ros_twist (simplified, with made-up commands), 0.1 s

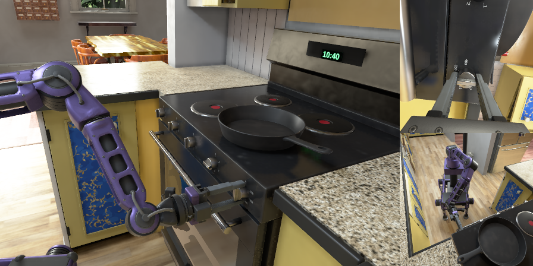R 763 47 832, 94 34 0, -1 4 100, 37. Camera 593 -524 1253, 11 91 -41, 99 -11 3

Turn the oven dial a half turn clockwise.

twist: {linear: {x: 0.000, y: 0.000, z: 0.000}, angular: {x: 0.00, y: 0.00, z: 0.00}}
gripper: {position: 0.000}
